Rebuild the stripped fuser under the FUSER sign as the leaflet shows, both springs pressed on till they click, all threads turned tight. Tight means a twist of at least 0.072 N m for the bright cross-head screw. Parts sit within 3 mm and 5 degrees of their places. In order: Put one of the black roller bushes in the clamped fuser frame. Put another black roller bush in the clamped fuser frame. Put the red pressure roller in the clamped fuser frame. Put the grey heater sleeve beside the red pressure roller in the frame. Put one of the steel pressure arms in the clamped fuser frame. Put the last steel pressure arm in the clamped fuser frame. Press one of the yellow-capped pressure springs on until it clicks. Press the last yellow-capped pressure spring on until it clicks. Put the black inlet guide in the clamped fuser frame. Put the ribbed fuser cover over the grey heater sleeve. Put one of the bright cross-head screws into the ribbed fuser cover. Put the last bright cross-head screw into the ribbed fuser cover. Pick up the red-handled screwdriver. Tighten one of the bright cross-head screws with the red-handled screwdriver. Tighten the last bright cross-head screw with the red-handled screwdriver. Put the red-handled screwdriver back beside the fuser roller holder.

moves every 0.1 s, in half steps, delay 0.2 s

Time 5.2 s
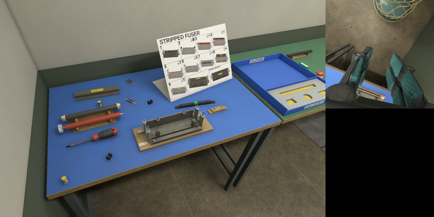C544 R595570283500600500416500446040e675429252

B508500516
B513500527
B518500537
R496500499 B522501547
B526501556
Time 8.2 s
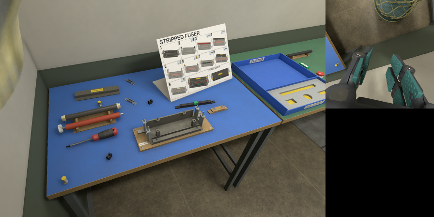C544 R474570253500600500474500403040e555429283

B540497422
R502500502 B541497422
B542497422
B541497424
B538497428
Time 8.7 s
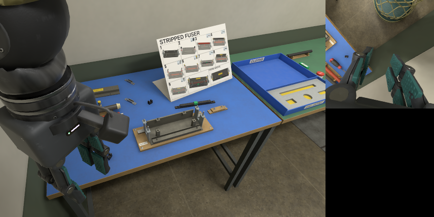C544 R472570291500600500448500415040e558429297

B535498434
B532498442
B527498449
R498500498 B523499458
B517499471
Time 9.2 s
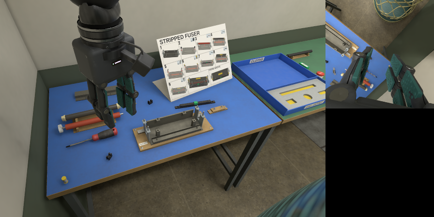C544 R479570324500600500428499431040e564429309

B510499481
R499498496 B504499492
hold
hold
R498500500
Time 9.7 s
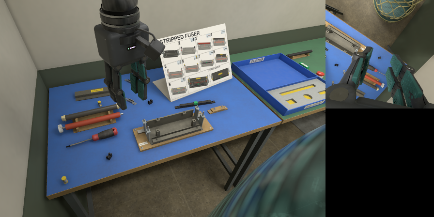C544 R483570334500600500423499437040e567429313

hold
hold
hold
B500500500
hold
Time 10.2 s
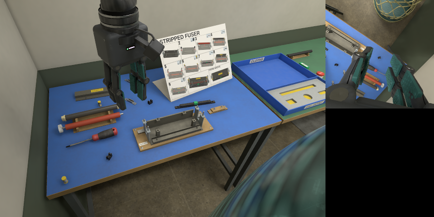C544 R483570334500600500423500437040e567429313

R498502502
R498504502498500498500e497504516
R495504503498502498500e497508524
R493506505498502498500e496508528
R493508505499502496500e493510531
R492510507499502496500e493512535
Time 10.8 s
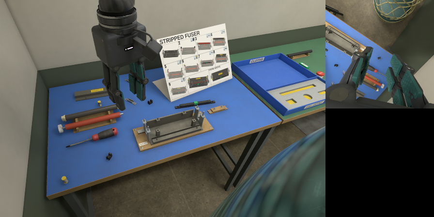C544 R482571335501600499422500437040e566430315

R490510510499502496500e492514539
R489512512499504496500e491516545
R487514512499504496500e491520551
R487516514501504496500e490524555
R486516518501506496500e490526557
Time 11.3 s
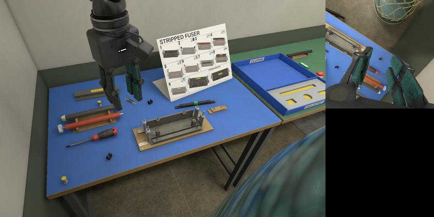C544 R480573337505600498421502439040e564433326

R484518519501508496500e489530561
R483520523501508496500e489534563
R482522527501508496500e490538565
R484522529501510496500e490542567
R481524533503510496500e492546570
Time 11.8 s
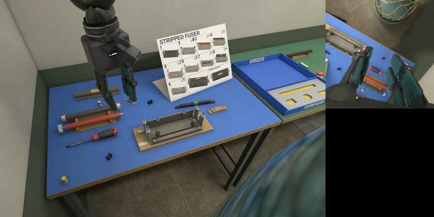C544 R476578342509600498418506444040e561441342

R480528535505512497500e492552570
R482530539505514497500e494554570
R481530541505514497500e495558571
R482532545506516499500e496562569
R483536550508518500500e499564565
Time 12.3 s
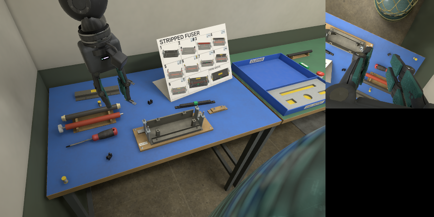C544 R471585351512599499412510453040e558454361

R485538552508520500500e499568565
R484540556510520500500e501572564
R486542558510522500500e503574562
R489544561510524500500e507574557
R493544562512526500500e509574553
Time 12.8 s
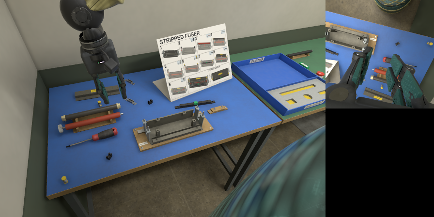C544 R466595365514599504406514470040e558473379

R497546565512526500500e512578551
R501548566512526502500e514578548
R505550564514528503500e518576543
R508552567514530501500e517576538
R513552566514528501500e519578537
